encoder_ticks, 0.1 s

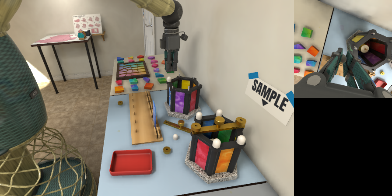R joints 133 4 38 79 -34 -66 37, 830 35 182, 1 -1 -100, 7 -100 1, 13. Torso joints 501. Camera 650 -690 480, 7 84 -53, 99 -11 -5
3557,2099,2484,2946,1663,1294,2468,13,501

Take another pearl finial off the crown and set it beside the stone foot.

3550,2085,2476,3007,1659,1359,2488,7,501
